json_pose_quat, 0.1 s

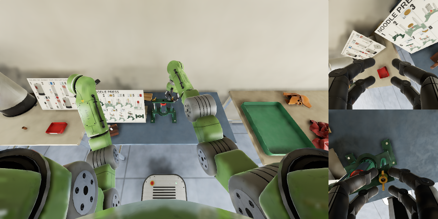R 656 -62 266, 1 1 -100, -32 -95 -1, 16, tips 18 -16 147, 18 16 146, -18 16 147, -18 -17 146. L 551 463 409, 45 55 -71, -38 -60 -71, 28, tips 18 22 147, 18 -22 147, -18 -22 147, -18 22 147. Base. Head 0 54. Camera 108 1 886, 58 0 -82, 0 -100 0
{"right": {"position": [0.656, -0.062, 0.266], "rotation": [0.003, -0.987, 0.163, -0.003], "gripper": 0.016, "thumb": [0.018, -0.016, 0.147], "index": [0.018, 0.016, 0.146], "middle": [-0.018, 0.016, 0.147], "ring": [-0.018, -0.017, 0.146]}, "left": {"position": [0.551, 0.463, 0.409], "rotation": [0.355, -0.882, 0.275, -0.146], "gripper": 0.028, "thumb": [0.018, 0.022, 0.147], "index": [0.018, -0.022, 0.147], "middle": [-0.018, -0.022, 0.147], "ring": [-0.018, 0.022, 0.147]}, "base": [0.000, 0.000, 0.000], "head": [-0.001, 0.950]}

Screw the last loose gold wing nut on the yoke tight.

{"right": {"position": [0.656, -0.060, 0.277], "rotation": [0.024, -0.986, 0.163, -0.022], "gripper": 0.017, "middle": [-0.018, 0.017, 0.146], "ring": [-0.018, -0.016, 0.147]}, "left": {"gripper": 0.027}}
